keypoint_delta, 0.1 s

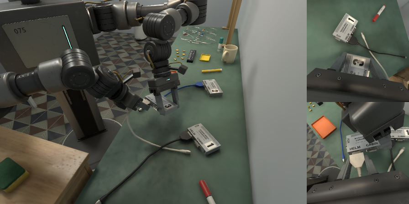R -59 434 488, 49 78 39, 64 -2 -77, 39. L 42 434 463, 18 87 -45, -75 -17 -63, 65. Camera 554, -3 66 75, 100 4 0

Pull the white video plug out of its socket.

R498498501526501466475503525 L501500501505501508492498494
